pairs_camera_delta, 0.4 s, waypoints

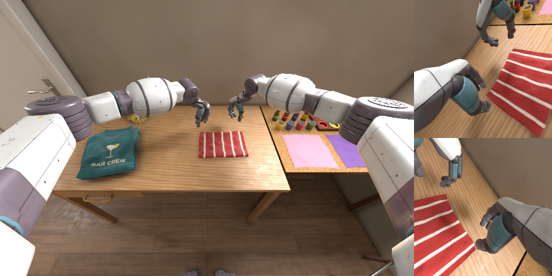R 182 -132 941, 11 79 61, -51 -48 71, 40, tips 21 28 153, 30 88 154, 6 88 154. L -33 -95 902, -9 78 62, -50 50 -71, 40, tips 21 -28 153, 30 -88 154, 6 -88 154. Base. Head 0 49. Camera 1546, 0 -66 -75

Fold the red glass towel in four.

R: position x=-74 y=+21 z=-8 rotation rx=+4.4 ry=-19.9 rz=-15.8 grip=-1 thumb thumb_x=+0 thumb_y=+0 thumb_z=+0 index index_x=+0 index_y=+0 index_z=+0 middle middle_x=+0 middle_y=-1 middle_z=+0 | L: position x=+6 y=+61 z=-40 rotation rx=+4.3 ry=+19.4 rz=+16.1 grip=-1 thumb thumb_x=+0 thumb_y=+0 thumb_z=+0 index index_x=+0 index_y=+0 index_z=+0 middle middle_x=+0 middle_y=+0 middle_z=+0 | base forward=+0 left=+0 turn_left=+0.0
